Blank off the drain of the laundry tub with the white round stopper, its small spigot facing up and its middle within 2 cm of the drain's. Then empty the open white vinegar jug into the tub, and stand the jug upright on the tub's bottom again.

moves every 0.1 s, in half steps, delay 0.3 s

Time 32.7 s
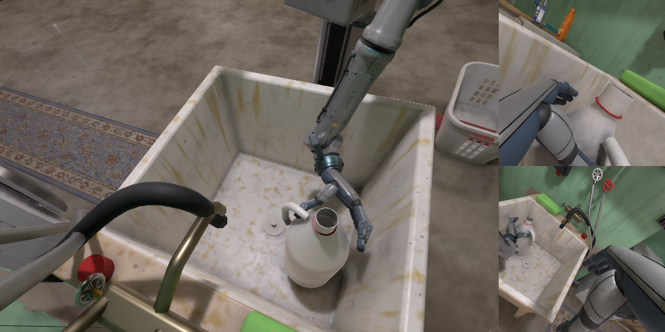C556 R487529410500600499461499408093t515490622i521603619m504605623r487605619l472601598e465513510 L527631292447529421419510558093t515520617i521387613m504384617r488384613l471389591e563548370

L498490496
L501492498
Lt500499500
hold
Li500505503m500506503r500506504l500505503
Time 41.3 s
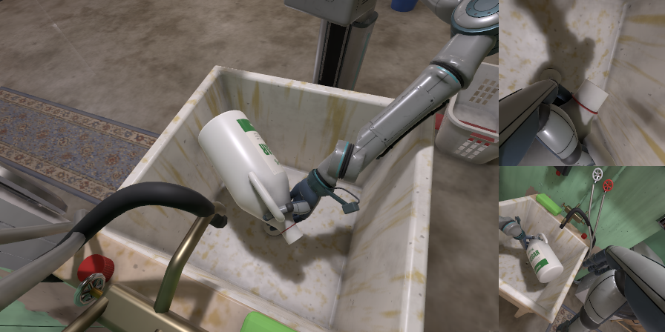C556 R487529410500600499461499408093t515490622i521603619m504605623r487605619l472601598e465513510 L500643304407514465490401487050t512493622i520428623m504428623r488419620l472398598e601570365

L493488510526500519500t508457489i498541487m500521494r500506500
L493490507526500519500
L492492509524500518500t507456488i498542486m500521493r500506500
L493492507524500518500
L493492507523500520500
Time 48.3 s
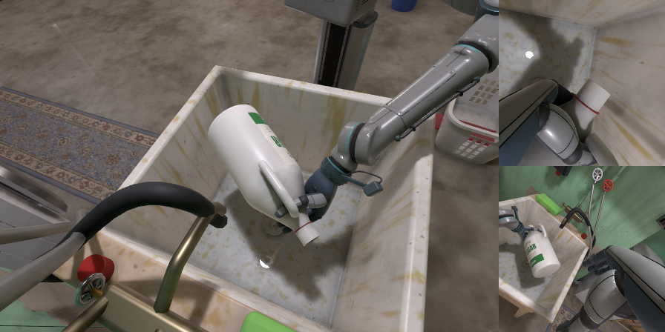C556 R487529410500600499461499408093t515490622i521603619m504605623r487605619l472601598e466513509 L508628298411512457480403514048t514492622i521427624m505430624r488420619l472398598e608561367

L518478483470496480500
L517476485468496479500
L518478483470494480500
L517482485470496480500
L516482486470496480500
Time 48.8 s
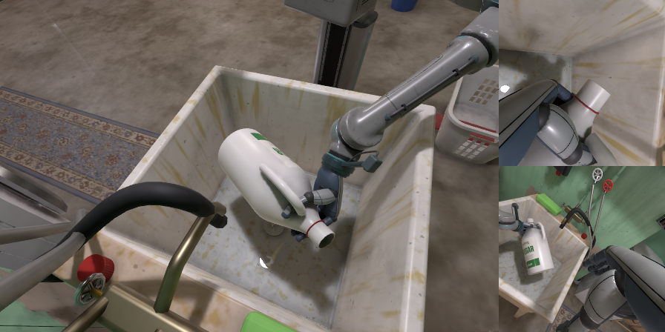C556 R487529410500600499461499408093t515490622i521603619m504605623r487605619l472601598e466513509 L513623293415516449461417540048t514492622i521427624m505430624r488420619l472398598e610560367

L513484487470496480500
L511486490470498480500
L507492493470498480500
L503494495470498480500
L501498498470498480500
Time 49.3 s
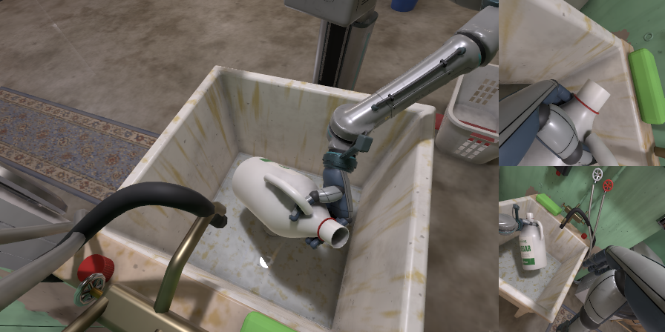C556 R487529410500600499461499408093t515490622i521603619m504605623r487605619l472601598e466513510 L517618289420516442445442560048t514492622i521427624m505431624r488421619l472398598e608560367

L500500500470498480500
L502500501469498482500
L500498500469500482500
L500500500470500480500e473508494
L501498498470498480500
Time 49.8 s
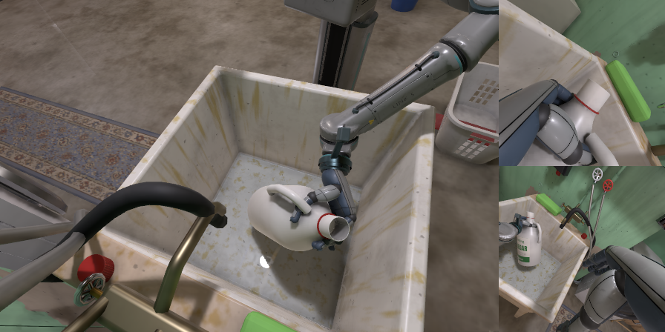C556 R487529410500600499461499408093t515490622i521603619m504605623r487605619l472601598e466513510 L518617288423512437436473572048t514492622i521427624m505431624r488421619l472398598e602560365

L500500500470498480500
L500500500470498480500
L500500500470498480500
L501502498471500482500
L504518498476500485500e471524498
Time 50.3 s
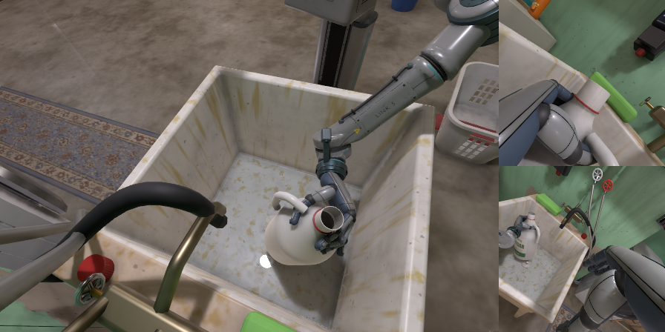C556 R487529410500600499461499408093t515490622i521603619m504605623r487605619l472601598e465512510 L518617288426507433434512574048t514492622i521427624m505431624r488421619l472398598e594562364

L504534498482500488500e467534500
L501538498e474534500
L503532499497500501500
L502524501
L500514500500498500500
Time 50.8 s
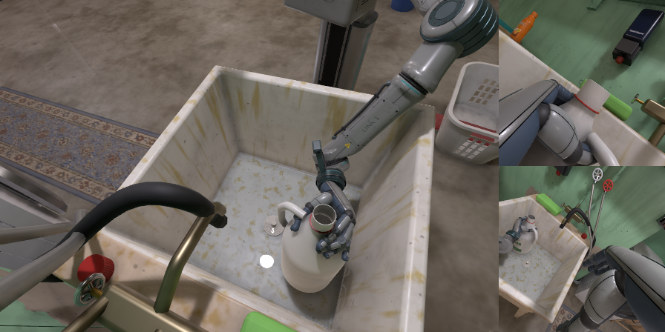C556 R487529410500600499461499408093t515490622i521603619m504605623r487605619l472601598e465513510 L518623287426504432437531571048t514492622i521427624m505431624r488421619l472398598e586568364

hold
hold
hold
L503514499500500500500t501468494i499529493m500515495r500504500
L506516499t500491499i500509499m500505499r500501500
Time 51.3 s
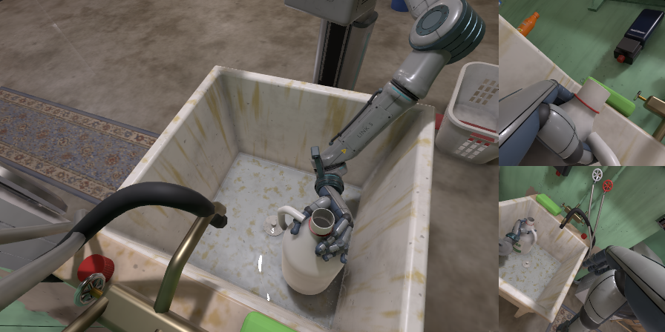C556 R487529411500600499461499408093t515490622i521603619m504605623r487605619l472601598e465513510 L518626287427503432436532570048t516491622i521427624m505431624r488421619l472398598e584570364

L506518499501500498500t499501500i500499500m500499500r500498500l500499499
L506520499505498496500t498503500i499497500m500497500r500497500l500496498
L504522500509496494500t497505499i499496499m500495499r500495500l500494496
L503522502511496490500t495517499i499480497m499477497r500486500l498485487
L501518506510494488500t494526493i498469492m499469497r499472497l497483483
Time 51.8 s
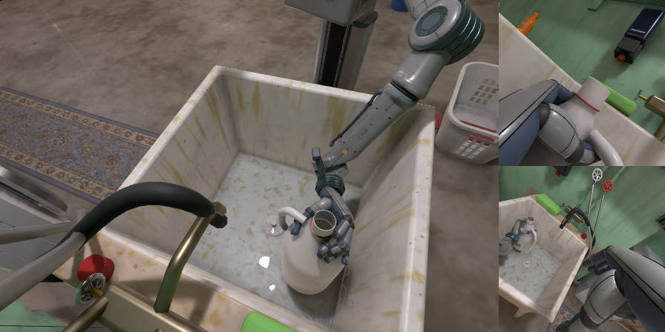C556 R487529411500600499461499408093t515490622i521603619m504605623r487605619l472601598e465513510 L519627287427505432436532570055t519494623i523421624m505426625r488418619l472397597e584571364

L500512507510494488500t496534486i498467489m499463492r499468492l497487485
L505502510509496489500t498528483i498474486m499480495r499482495l498494493
L515494517507496493500t498512491i500495496m500493497r500497499l499497496
L521492523t499499500i501505502m500502501
L524492525t501489507i501510504
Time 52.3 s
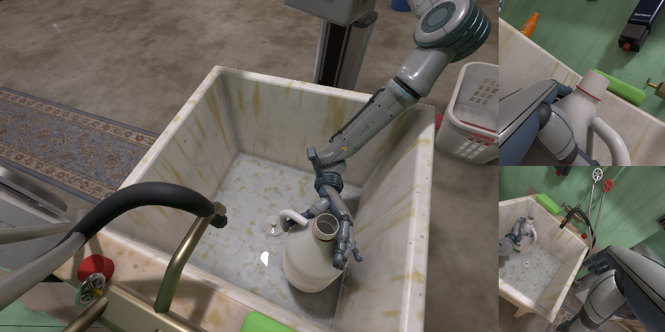C556 R487529410500600499461499408093t515490622i521603619m504605623r487605619l472601598e465513510 L520630288432519430436532570093t515531611i520383613m504387619r487385614l469378579e586568364

L529492528t502489508i501506503l501502502
L530490531t501490505l502504506
L530492531t500494503
L526492529t499493502l502506508
L515496517t498495502l501505506
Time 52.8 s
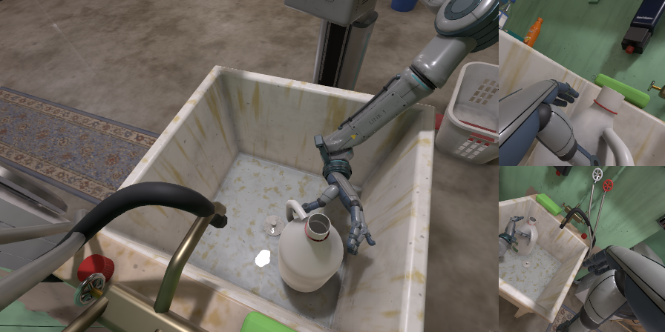C556 R487529410500600499461499408093t515490622i521603619m504605623r487605619l472601598e465513510 L527628296433521429436532570093t515523616i521390615m504389620r487388616l469378580e595563364

Ll501507507
Lt501499501l501508508
Lt502500500l501508507
L500496500
L503480502t501500500
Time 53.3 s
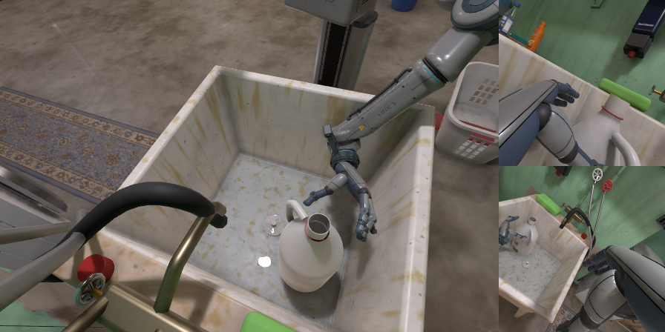C556 R487529410500600499461499408093t515490622i521603619m504605623r487605619l472601598e465513510 L531627300433521429436532570093t513516619i521391616m504389620r487388616l471388590e599562364

L507462504
L509442508e556486513
L510432511e569486518
L509438508e557488518
L507454507e542494515
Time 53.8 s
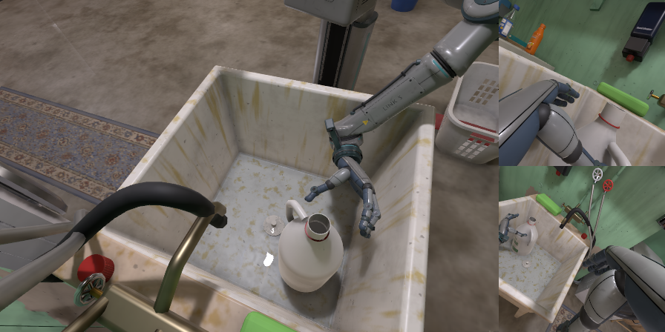C556 R487529410500600499461499408093t515490622i521603619m504605623r487605619l472601598e465513510 L532617301433521429436532570093t515516619i521391616m504389620r487388616l472393595e606559366

L502474504
L500492500
hold
hold
hold
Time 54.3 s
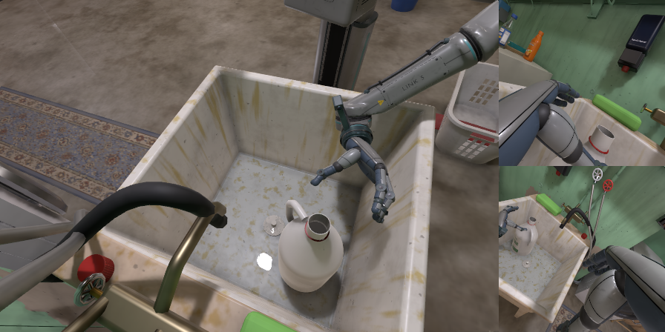C556 R487529410500600499461499408093t515490622i521603619m504605623r487605619l472601598e466513510 L533608302433521429436531570093t515516619i521391616m504389620r487388616l472393595e615558369

hold
hold
hold
hold
hold
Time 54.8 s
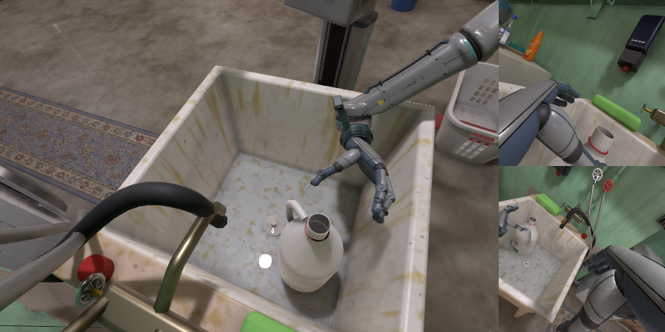C556 R487529410500600499461499408093t515490622i521603619m504605623r487605619l472601598e466513510 L533608302433521429436532570093t515516619i521391616m504389620r487388616l472393595e615558369

hold
hold
hold
hold
hold
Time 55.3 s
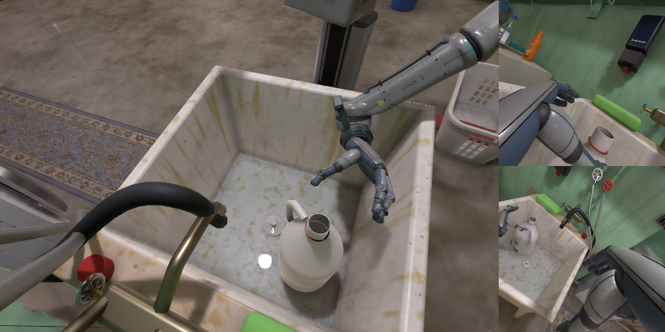C556 R487529410500600499461499408093t515490622i521603619m504605623r487605619l472601598e466513510 L533608302433521429436532570093t515516619i521391616m504389620r487388616l472393595e615558369

hold
hold
hold
hold
hold
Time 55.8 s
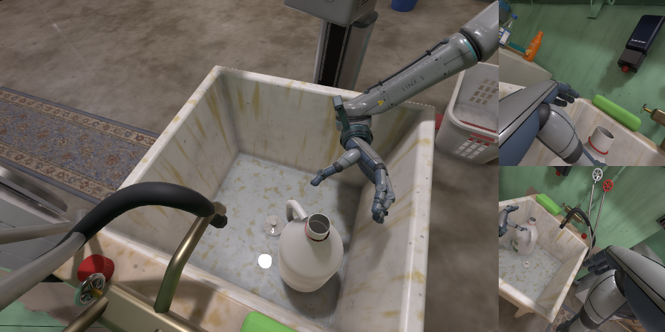C556 R487529410500600499461499408093t515490622i521603619m504605623r487605619l472601598e466513510 L533608302433521429436532570093t515516619i521391616m504389620r487388616l472393595e615558369

done
